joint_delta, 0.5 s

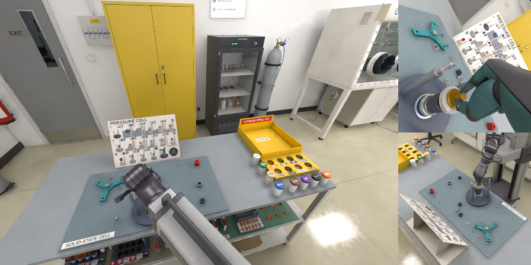R joints -52 103 14 -19 -67 11, 453 435 173, 15 -14 -98, 77 63 3, 0, tips 15 36 122, 16 60 122, 7 32 70, -8 29 64, -17 31 57. Torso joints 609. Base. Camera 41 177 757, 82 4 -57, 5 -100 0

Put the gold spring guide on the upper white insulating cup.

R501521504503481491500t500498500i500502500m500500501r500500500l500500500 B500500500
